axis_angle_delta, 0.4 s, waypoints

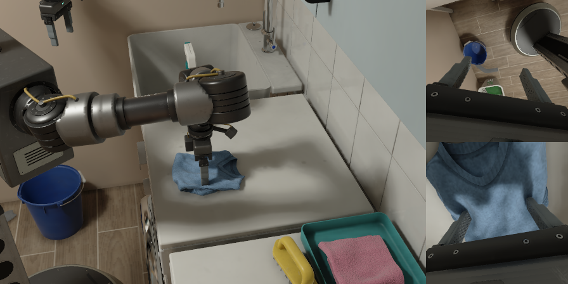R 438 -314 27, 0 0 -100, -57 -82 0, 100. L 360 258 272, 0 0 -100, -84 -55 0, 88. Base. Camera -286 -1206 995, 52 60 -61, 74 -67 -3

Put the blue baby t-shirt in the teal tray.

right position: 0.1 0.0 -0.2; rotation: -0.49 0.87 -0.10 0.1
left position: 0.0 0.0 0.0
base: 0.0 0.0 0.0
